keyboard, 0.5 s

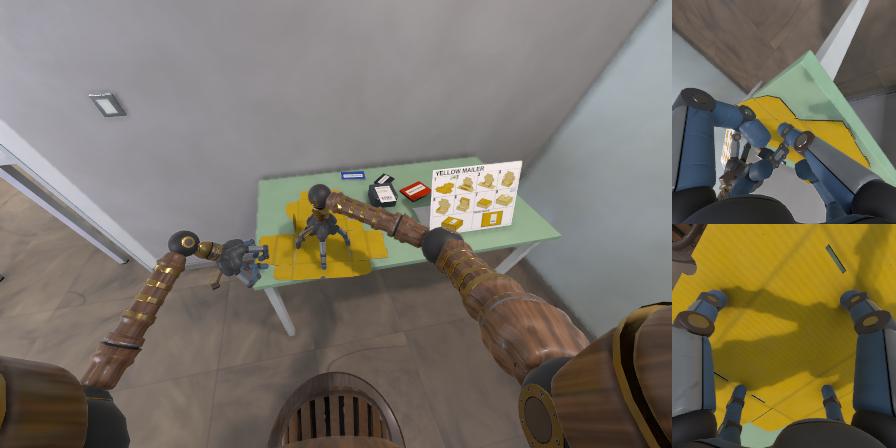R -55 799 584, 0 100 0, -7 0 100, 195, tips 0 -110 179, 109 0 179, 0 110 179, -109 0 179. L -278 764 456, 66 73 16, -71 68 -17, 14, tips 0 0 179, 34 0 132, 0 -34 132, -34 0 132. Base. Camera 817, 0 75 66, 100 0 0

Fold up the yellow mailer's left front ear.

R> x11 ring -1 1 0 L> d13 f35 w1
